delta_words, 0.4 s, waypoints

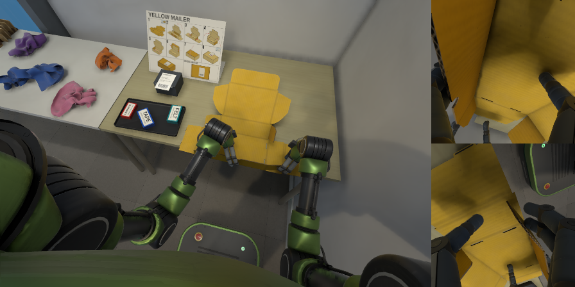R 289 755 329, -22 97 -3, -51 -15 -85, 55, tips 0 -36 146, 12 36 147, -12 36 146. L 77 776 388, 32 93 -17, -1 18 98, 100, tips 0 59 146, 12 -58 146, -12 -58 146. Base. Camera 806, 0 87 49, 100 0 0

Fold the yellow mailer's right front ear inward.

R left 26 down 7 away 44 tipaway 1 cw 15 tipleft 2 close 1t500500500i500500500m500499500 L down 9 near 3 tipnear 3 close 3t500499501i500500500m500502501 B500500500
